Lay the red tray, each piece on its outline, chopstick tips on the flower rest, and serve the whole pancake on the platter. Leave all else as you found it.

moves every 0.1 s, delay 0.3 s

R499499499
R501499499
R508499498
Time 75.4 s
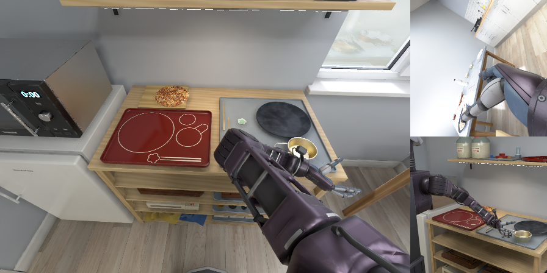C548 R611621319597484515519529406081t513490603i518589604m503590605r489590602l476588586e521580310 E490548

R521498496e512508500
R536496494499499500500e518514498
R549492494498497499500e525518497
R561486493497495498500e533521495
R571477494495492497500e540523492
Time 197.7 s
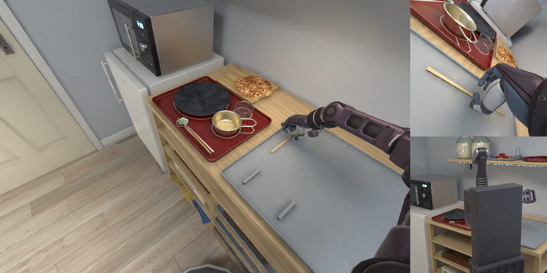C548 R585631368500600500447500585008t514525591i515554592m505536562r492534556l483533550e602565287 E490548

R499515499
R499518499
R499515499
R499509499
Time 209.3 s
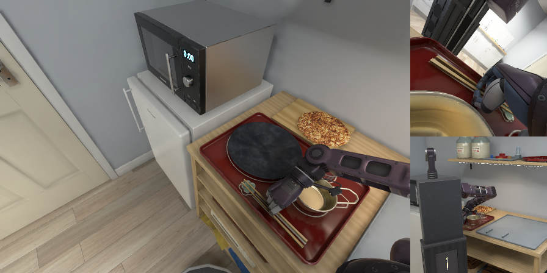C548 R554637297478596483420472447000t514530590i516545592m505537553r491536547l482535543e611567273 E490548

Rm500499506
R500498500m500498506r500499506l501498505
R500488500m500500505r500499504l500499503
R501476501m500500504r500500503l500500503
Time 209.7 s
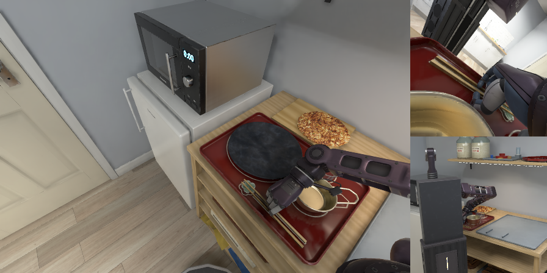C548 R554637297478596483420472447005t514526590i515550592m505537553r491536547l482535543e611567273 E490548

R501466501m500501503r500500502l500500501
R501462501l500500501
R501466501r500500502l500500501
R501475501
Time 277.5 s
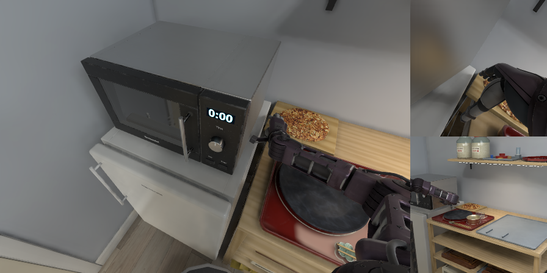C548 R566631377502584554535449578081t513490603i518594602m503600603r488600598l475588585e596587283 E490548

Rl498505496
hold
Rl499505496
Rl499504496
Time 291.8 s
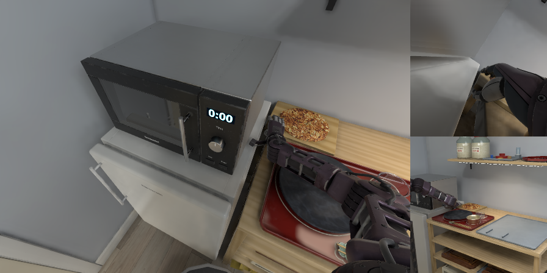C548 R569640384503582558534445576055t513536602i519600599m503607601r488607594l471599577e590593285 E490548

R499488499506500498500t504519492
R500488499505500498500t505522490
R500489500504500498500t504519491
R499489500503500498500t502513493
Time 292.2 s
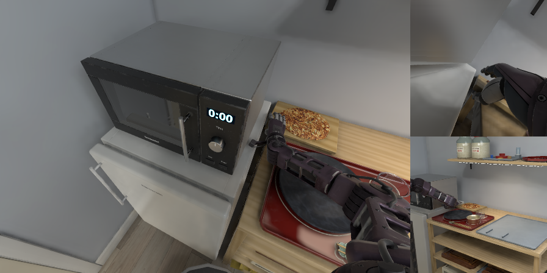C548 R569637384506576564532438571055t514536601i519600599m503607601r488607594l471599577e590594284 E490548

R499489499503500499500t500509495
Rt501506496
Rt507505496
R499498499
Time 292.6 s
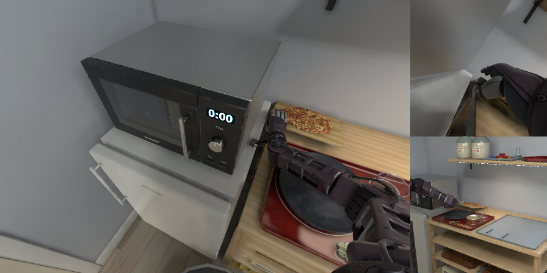C548 R569632384508573568530433568039t517552595i519600599m503607601r488607594l471600576e591594283 E490548

Rt505504496
hold
Rm500487504r501487506
Rm500481506r501483508
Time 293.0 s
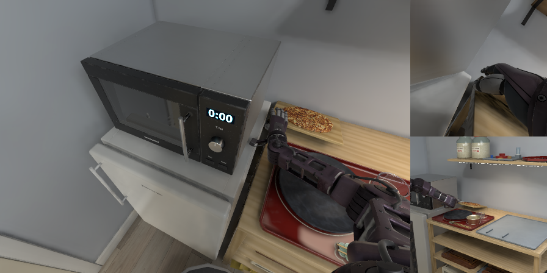C548 R569631384508572569530432567039t523552594i519600599m503607601r488607594l471599577e591594283 E490548

Rm500481505r500482507
Rm499481503r499482505
Rm499482501r497481503
Rm498481501r498481502
Rm498481500r498481501
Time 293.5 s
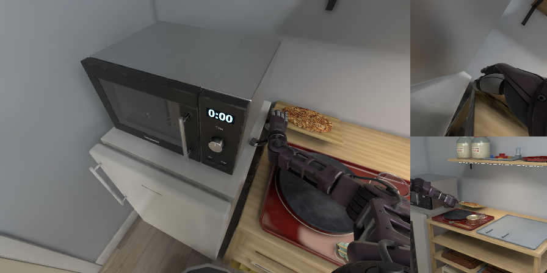C548 R569631384508572569530432567031t524552594i519600599m503590607r488592601l471599577e591593283 E490548

R499499498500501500500m499481498r499481499
R500500499m501486499r502484499
Rm502488500r503487499
Rm502490500r503489499
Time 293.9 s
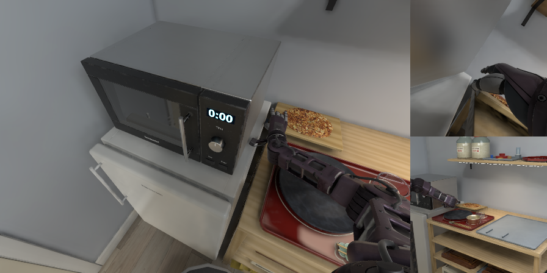C548 R569631384508572569530432567020t525553593i519600599m501571608r486571604l471599577e592593283 E490548

R499499499m501488499r503489499
Rm501490498
R500497499t496484509i499479507m500505499r501508500l503485510
R505489497497500500500t492458514i499474506m501519499r500522500l505477515
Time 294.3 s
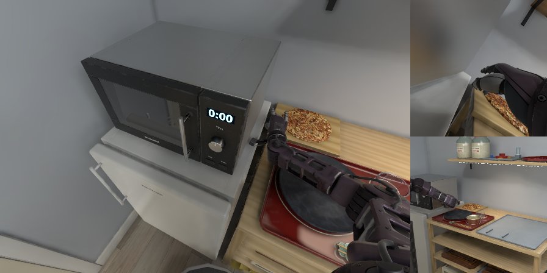C548 R569631384508572569530432567009t524556591i519600599m502555607r488554603l471599577e591594283 E490548

R512479495494501501500t490453513i499478505e518478499
R523475493492502501500t493468506m500516500
R533478492492501501500t498481501i500497499m500510500r500508499l502494502
R543487493493500500500t497492499m500506500
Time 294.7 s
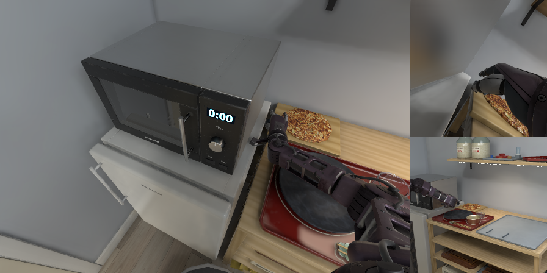C548 R570630384508573568530433568014t521543599i518584606m503555606r490556603l473588585e593592283 E490548

R552495493495500500500
R556499493496500499500
R556499493496500499500
R555499493496500499500t500499500
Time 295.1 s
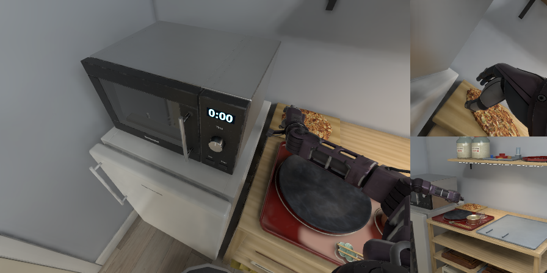C548 R583622381509580560532441574052t515508605i518573605m503572605r489572602l477573592e602581280 E490548

R555499492496500499500
R555499493497500499500
R555499493497500499500
R552500493496500499500
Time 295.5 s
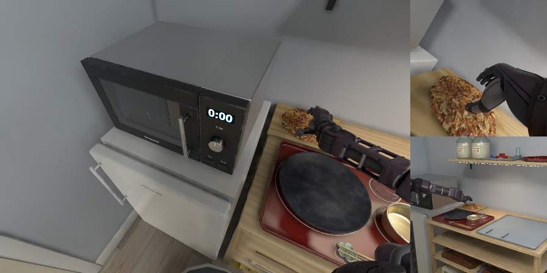C548 R609622378509583554531446578054t512506605i518573605m504573605r489573602l478572593e609573273 E490548

R547499494496500499500
R536499495
R526499497499500500500
R513500498499500500500
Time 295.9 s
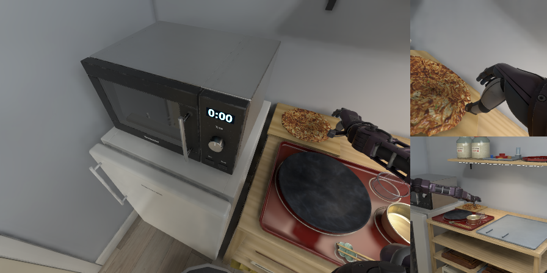C548 R630622375510586550531449581055t512506605i518573605m504573605r489573602l478572593e610571273 E490548

hold
R499499499
hold
hold
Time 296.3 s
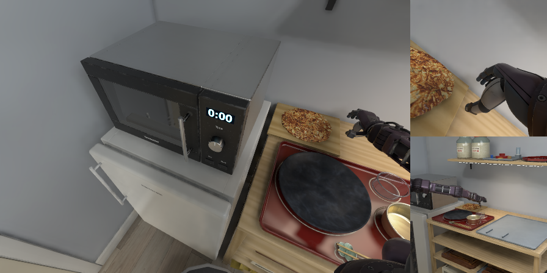C548 R642622374509587548530451582055t512506605i518573605m504573605r489573602l478572593e608570276 E490548

R499505499502502500500
R500512499503504501500
R502517498504505502500
R502517498505505502500
R502516498505504502500
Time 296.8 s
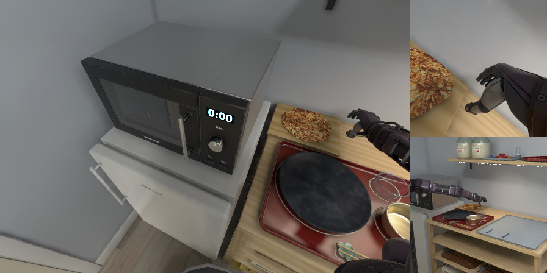C548 R642623374510586549532450581055t512506605i518573605m504573605r489573602l478572593e607573276 E490548

R501514498504504501500
R495508501
R490502503501501500500
R487500506
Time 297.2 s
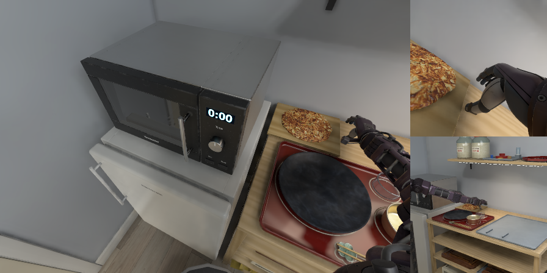C548 R643630373511583554538446575055t512506605i518573605m504573605r489573602l478572593e603584276 E490548

R486500507
R489500505t505498500
Rt507498500
Rt508497500
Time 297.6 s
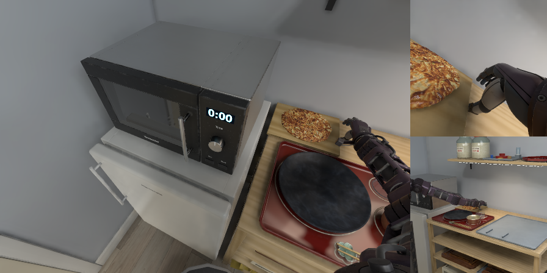C548 R641632375512583555539445574053t509507604i518573605m504573605r489573602l478572593e602585276 E490548

Rt507497500
hold
Rt506497501
hold
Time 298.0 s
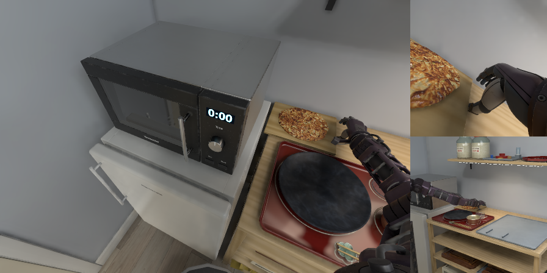C548 R639632376512583555539445574053t510507604i518573605m504573605r489573602l478572593e602586276 E490548

hold
Rt504497500
hold
Rt503496500
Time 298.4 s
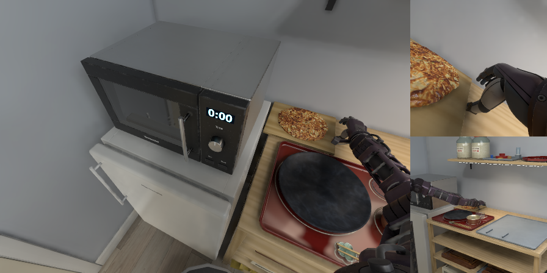C548 R639632376512583555539445574053t513507605i518573605m504573605r489573602l478572593e602586276 E490548

hold
R498496499t502496500
R499486496
R497478493t501497499
R489475491t499500500l499503499e518479484
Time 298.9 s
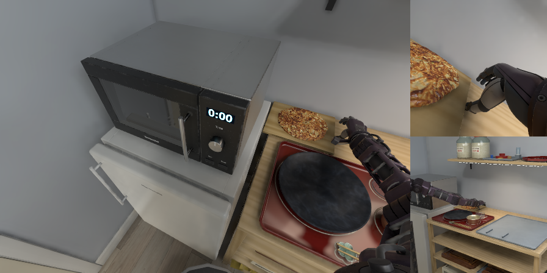C548 R639632376512583555539445574054t514507605i518573605m504573605r489573602l477572592e602586276 E490548

R477479493501499500500t497502500e515481485
R464488497t497503500e508492489
R455495500501498501500l500502499e503500493
R449498502501498501500
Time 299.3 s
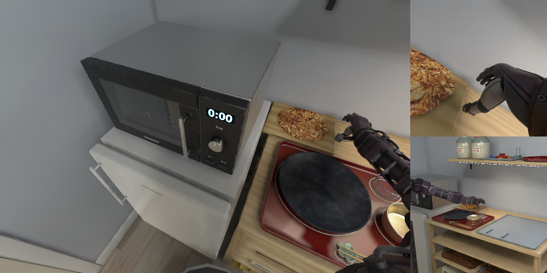C548 R637625373512583555539445574057t516503604i518573605m504573605r489573602l477573592e607580270 E490548

R449498502501498500500
R448499502501497500500
R449499501501497500500
R449499502502498501500
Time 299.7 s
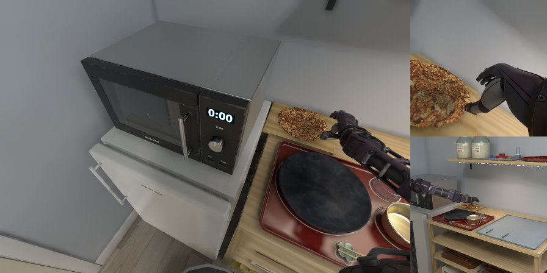C548 R620621373510582557538444574054t513506604i518573605m504573605r489573602l478572592e610578267 E490548

R451499503502498501500
R453502504501498500500e486517510
R456505504501498500500e484517511
R459507506502498500500e482520511
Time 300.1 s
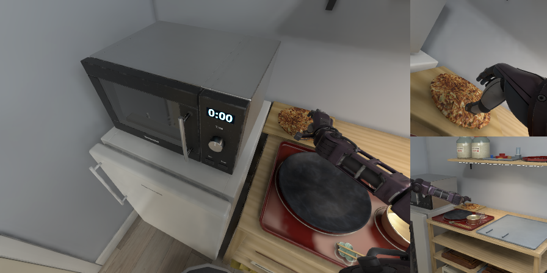C548 R596621374508581559536443574054t513506604i518573605m504573605r489573602l478572593e605586269 E490548

R462509507502498500500e480521510
R464510507502498500500e478521510
R468511506502499500500e479518509
R477514505502499500500
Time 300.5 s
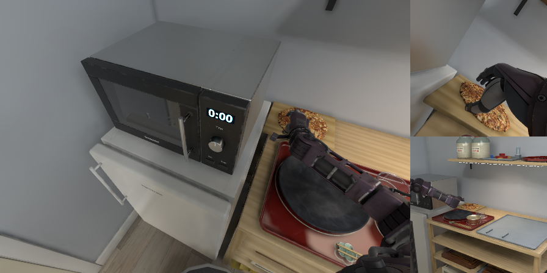C548 R580623376507580560534442573054t513506604i518573605m504573605r489573602l478572593e600592272 E490548

R487516504
R495518502
R499519500501500499500
R500518500
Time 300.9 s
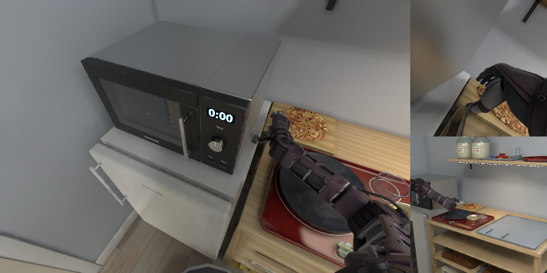C548 R568627379505578563533440572054t513506604i518573605m504573605r489573602l478572593e592599276 E490548

R500515500
R500508500
hold
hold
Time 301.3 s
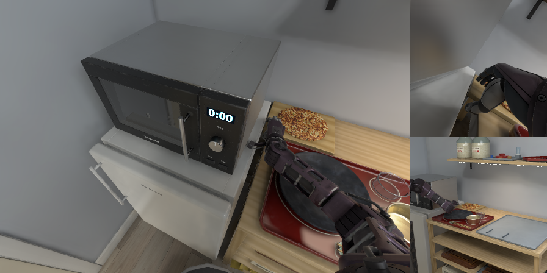C548 R567635380506577563532438572054t513506604i518573605m504573605r489573602l478572593e587604276 E490548

R502499505
R504499510
R505499513
R504499512
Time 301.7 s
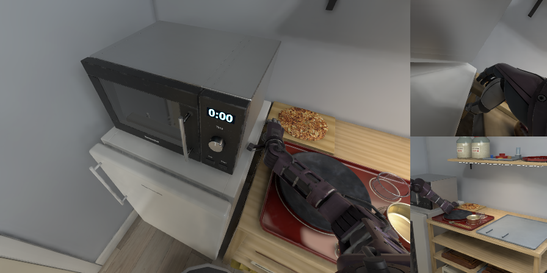C548 R567638380506577563532438572054t513506604i518573605m504573605r489573602l478572593e586605276 E490548

R503499507
hold
hold
hold
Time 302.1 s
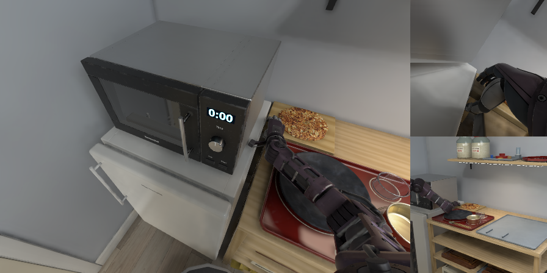C548 R569638385506577563532439572054t513506604i518573605m504573605r489573602l478572593e584604279 E490548

Rt500505500i500495500m500495500r500495500l499499499
Rl499499499
Rt500501500i500495500m500495500r500495500l499500499
Rt500499500i500495500m499500500r500495500l499502498
Ri500495500r500495500
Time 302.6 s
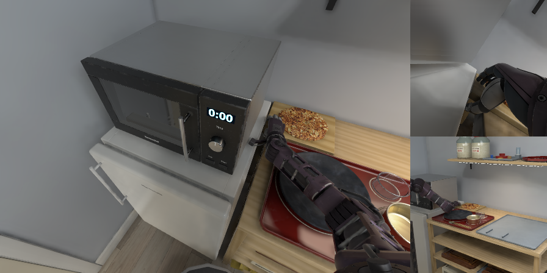C548 R569637385506577563532438572053t513506604i518572605m504572605r489572602l478571593e584604279 E490548

Ri500495500r500499500l499503499
Ri500495500l500506499
Ri500495500m501500500
Rt500508500i500497500m501498500l501500500
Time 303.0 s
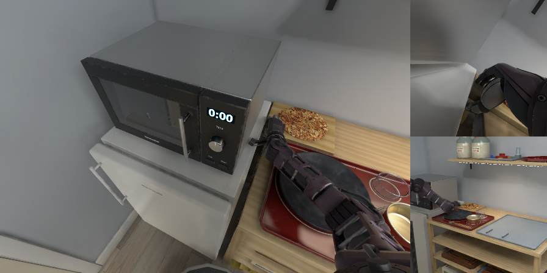C548 R569637385506577564532438572048t513507604i518565605m503569605r489567602l477569592e584604279 E490548

Rt500509500r500499500l500499500
Rt500510500i499496499m500497500
Ri499494499m500497500r500498500
Rt500508499m500496499
Rt500509499i500493499m500496499l500499500
Rt500509499m500496499r500497500
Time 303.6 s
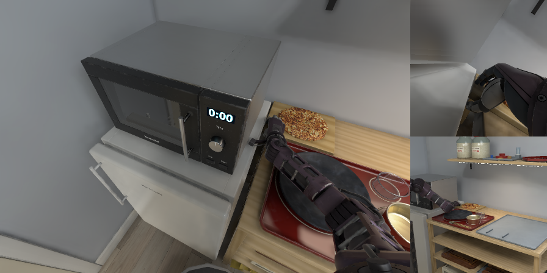C548 R569637385506577564532438572042t513510605i517562605m504569606r489567602l477574592e584604279 E490548

hold
Rt500510499i500492498m500496499l500499500
R499501500t500512499i500490498m500494499r500496499
Rt500513499l500499500
Rt500514499i499490498l500499500
hold
Rt501515498i499489498l500499500
hold
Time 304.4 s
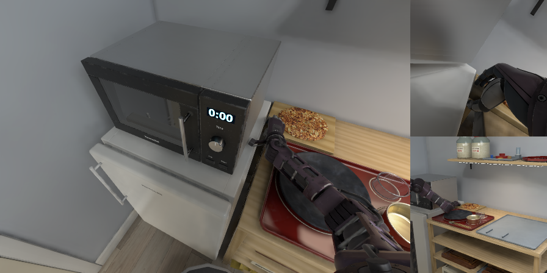C548 R569637386506576564532437571038t513513604i518560605m504567605r489566602l477572592e584604279 E490548

Rt501517497i500487497m500493499r500496500l500499500
R500499500500500500500
R500497500t501518496i499486496l500499500
R499495499501500500500t501519496i499486496m500493499r500495499l500499500
R499493499501500500500
R499493499501500499500t501518496i499486496m500493498r501495499l500499500
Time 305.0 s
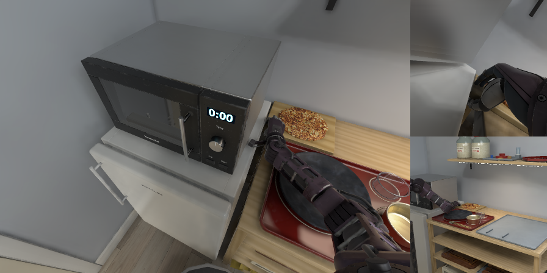C548 R569637385507575566532436570035t513515604i518560605m504566605r489565602l477570592e584605279 E490548

R499493498501500499500
R499492498502500499500t501520495i499482495m500491498r500495500l500498500
R499492498502500499500t502520495
R499492498502500499500t502520494i500481494m500492499r500495499
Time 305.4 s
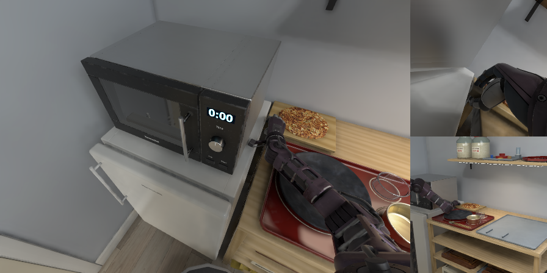C548 R569634385508573568531433568027t513520603i517557605m504562604r490561601l477569592e584605278 E490548

R499492498501500500500t502521493i500481493m500492498r500495499l500498500e505496500
R498492498501500499500t502522492i500480492m500492498r500495499e506495500
R498493497502499499500
R498495498t502522492i498481492m500492498r500495499l500498500
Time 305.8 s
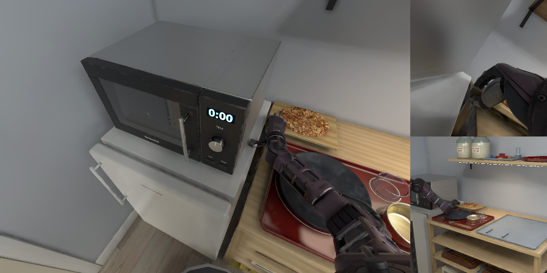C548 R569631384510569572529429564019t513525602i518554605m504558604r490558601l477567592e584606277 E490548

Rt502523491i496481492
hold
Rt503525490i498480492r501495499l500498500
Rt505526489i502479491m500493498l500498500
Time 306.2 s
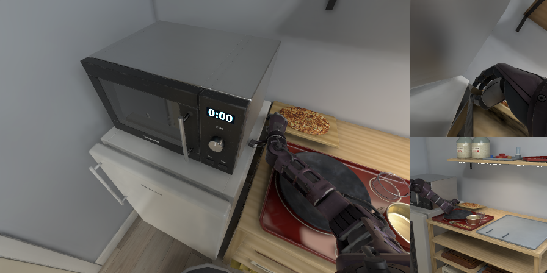C548 R569629384510566574528427562014t512527602i519551604m503556604r489555601l477564592e585605276 E490548

Rt506527488i502478490l500498500
Rm500493497r500495499l500498500
R500502499t506528486i502477489l500497500
hold
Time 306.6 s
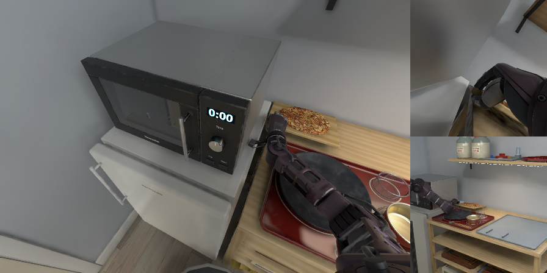C548 R569628384510566574528426562014t511527602i515551604m503555604r490554601l477563592e585605276 E490548

hold
Rt505529486m500492497r500494498l501497500
hold
hold
R500501496l500498500
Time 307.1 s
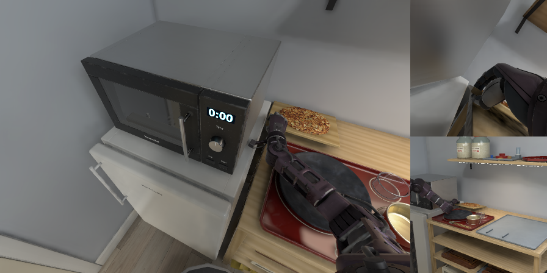C548 R569629384510566575527426561014t512527602i516551604m503555604r490554601l477559592e585605276 E490548

R500500491
R500500489
R500499489497499501500l500498500
R500500489
R500499489
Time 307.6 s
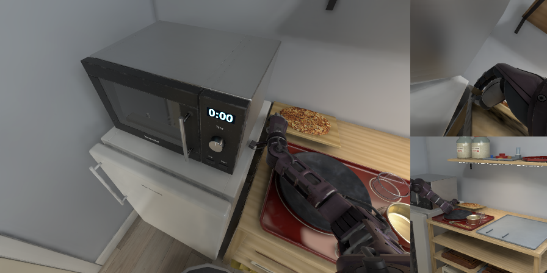C548 R569629382510565575527426561014t511527602i516551604m503555604r490555601l477556592e586605274 E490548

Rt507528487l500498500
hold
hold
R500500493496502501500l500498500
